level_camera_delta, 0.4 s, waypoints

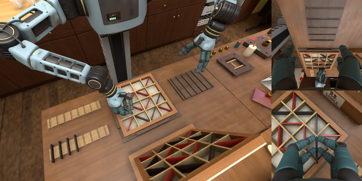R -47 554 262, 44 89 -16, -35 0 -94, 4, tips 19 -11 130, 19 9 129, -19 9 131, -19 -9 131. L 271 450 476, -27 95 -12, 42 0 -91, 112, tips 19 66 131, 19 -66 131, -19 -66 131, -19 66 131. Base. Camera 622, -1 83 56, 100 1 0

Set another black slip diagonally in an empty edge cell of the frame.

R499509499499501501496t500520488i500473481m500468477r500532478 L500500500t500500500i500500500m500500500r500500500 B500500500
